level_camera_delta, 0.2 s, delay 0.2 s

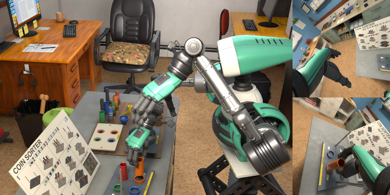R -21 859 1138, 0 100 0, -65 0 -76, 27, tips 16 25 124, 24 68 125, 6 67 125, -10 42 56, -22 42 51. L 27 496 863, 0 100 1, 93 0 37, 96, tips 15 12 123, 21 -106 124, 4 -106 125, -13 -107 122, -28 -104 102. Base. Camera 977, 0 45 89, 100 -1 0

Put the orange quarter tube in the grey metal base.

R500515500500500500485t501514497i499494498m500493498r500499501l500500500 L500500500 B500500500
